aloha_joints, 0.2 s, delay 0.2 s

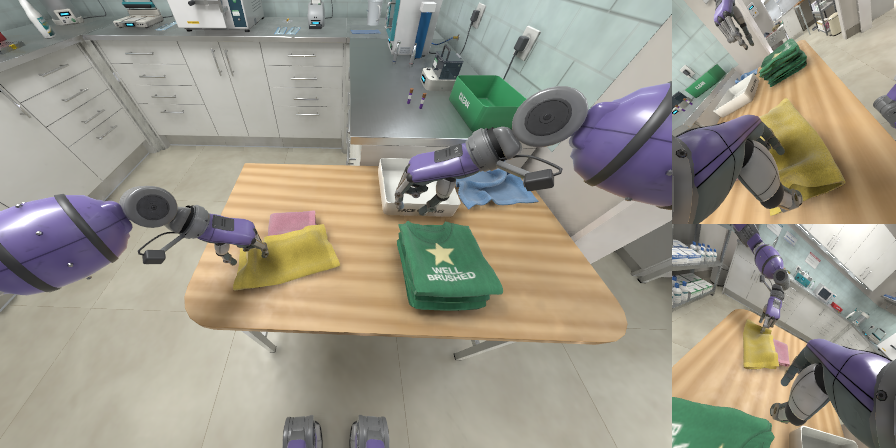R joints 113 64 -93 110 112 -50 -39, 465 -153 981, 3 8 -100, 26 96 9, 17, tips 15 25 124, 15 69 126, 7 44 74, -10 40 66. L joints 70 66 -63 106 95 -52 -48, 431 209 839, 0 1 -100, -27 96 0, 37, tips 15 -11 124, 15 -83 125, 6 -43 75, -10 -40 66. Torso joints 434. Base. Head 0 52. Camera 161 0 1310, 62 0 -78, 0 -100 0
[1.217, 1.144, -1.107, 1.855, 1.658, -0.902, -0.834, 0.39, 0.015, -0.011, 0.124, 0.015, -0.083, 0.125, 0.006, -0.043, 0.075, -0.010, -0.040, 0.066, 1.977, 1.118, -1.624, 1.919, 1.955, -0.869, -0.677, 0.17, 0.015, 0.025, 0.124, 0.015, 0.069, 0.126, 0.007, 0.044, 0.074, -0.010, 0.040, 0.066, 0.434, 0.000, 0.000, 0.000, -0.002, 0.902]

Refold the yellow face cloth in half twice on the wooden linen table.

[1.221, 1.135, -1.111, 1.876, 1.632, -0.900, -0.796, 0.42, 0.015, -0.009, 0.124, 0.015, -0.084, 0.125, 0.006, -0.043, 0.075, -0.010, -0.040, 0.065, 1.977, 1.118, -1.624, 1.919, 1.955, -0.869, -0.677, 0.18, 0.015, 0.024, 0.125, 0.015, 0.069, 0.126, 0.007, 0.044, 0.074, -0.010, 0.040, 0.067, 0.434, 0.000, 0.000, 0.000, -0.001, 0.902]
